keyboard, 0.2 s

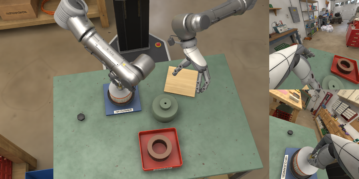R -107 1100 598, 0 100 1, -90 0 44, 7, tips 16 34 134, 16 68 135, 7 47 80, -11 43 71. L 176 998 551, -28 89 -36, -79 0 61, 104, tips 8 13 132, 24 -107 136, 7 -115 134, -11 -117 129. Base. Camera 1236, -3 89 46, 100 4 0

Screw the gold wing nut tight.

R> d1 w1 q7 z10 thumb -2 -10 0 index 0 11 0 L> x12 thumb 1 -6 1 index 0 5 0 middle 0 7 0 ring 0 7 1
